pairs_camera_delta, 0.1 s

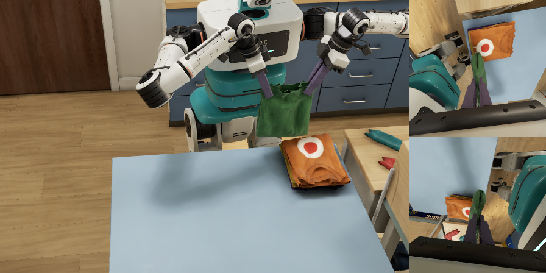R 198 -140 1588, 37 66 66, -12 -67 74, 8. L 327 -149 1602, -41 70 58, 11 67 -73, 8. Base. Camera 2037, 2 -75 -66

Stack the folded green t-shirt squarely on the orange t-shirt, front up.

R: position x=+19 y=-5 z=+4 rotation rx=+0.9 ry=-0.3 rz=-0.2 grip=+1 | L: position x=+18 y=-5 z=+4 rotation rx=+1.1 ry=-0.2 rz=-0.5 grip=-3 | base forward=+0 left=+0 turn_left=+0.0
